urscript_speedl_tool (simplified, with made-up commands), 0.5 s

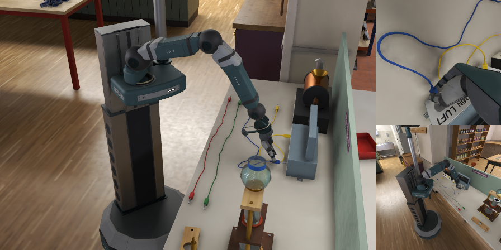R 356 1146 1475, 36 62 -70, 20 68 70, 4, tips 17 33 124, 16 59 126, 7 45 63. Base. Camera 1970, -1 54 84, 100 2 0

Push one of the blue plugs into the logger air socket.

speedl(in_tool([-0.015, -0.001, 0.009, 0.00, 0.00, 0.01]), a=5)
rq_move(255)
set_thumb([-0.003, 0.010, -0.004])
set_index([0.003, -0.009, -0.003])
set_middle([0.000, 0.000, 0.000])
set_base([0.000, 0.000, 0.000])
